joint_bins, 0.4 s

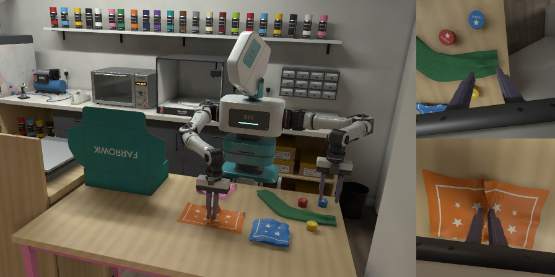R joints 81 4 -78 46 -104 92 41, 596 -58 14, 0 0 -100, 0 -100 0, 12. L joints 110 67 -106 97 -83 91 -151, 455 393 104, 1 1 -100, -1 100 1, 50. Torso joints 327. Base. Camera 1768 224 747, -92 -24 -32, -27 96 4

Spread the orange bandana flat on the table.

128 125 127 123 128 128 127 9 128 128 128 128 128 128 128 99 128 128 128 128
